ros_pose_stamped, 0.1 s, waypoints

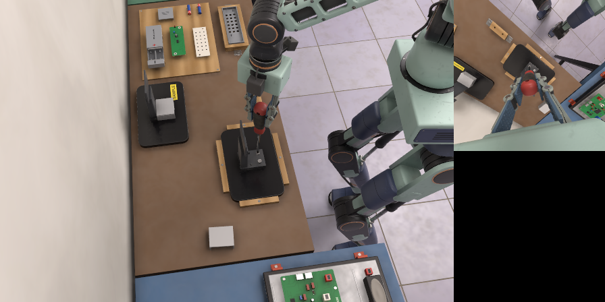R 445 121 996, 0 0 -100, -89 45 0, 31. Base. Camera 497 722 1809, 3 -52 -85, -100 -2 -2
pose: {position: {x: 0.4453, y: 0.1214, z: 0.9960}, orientation: {x: -0.525, y: 0.851, z: -0.001, w: 0.002}}
gripper: {position: 0.0307}
base: {forward: 0.0000, left: 0.0000, turn_left: 0.000}

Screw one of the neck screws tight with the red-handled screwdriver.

pose: {position: {x: 0.4451, y: 0.1217, z: 0.9961}, orientation: {x: -0.507, y: 0.862, z: -0.002, w: 0.001}}
gripper: {position: 0.0000}
base: {forward: -0.0007, left: 0.0001, turn_left: 0.000}
